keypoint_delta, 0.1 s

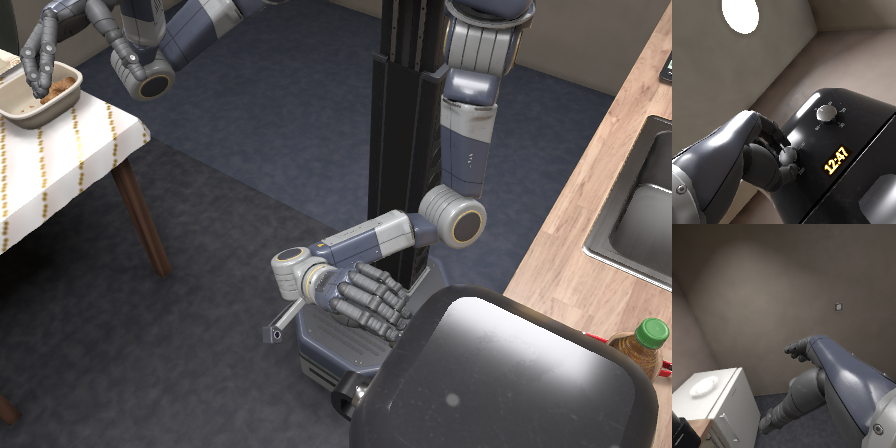R -312 431 611, 32 58 -75, -77 -30 -56, 96, tips 15 -12 123, 21 106 124, 4 106 125, -13 107 122, -28 104 102. L 62 655 371, 81 2 -59, 17 95 27, 24, tips 16 -26 124, 21 -66 125, 4 -64 125, -12 -60 122, -28 -62 109. Camera 903, -1 76 65, 100 2 0

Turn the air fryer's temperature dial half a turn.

R500500500 L500499499502486503499521499t501479494i500514496m500505498r500499500l500499500
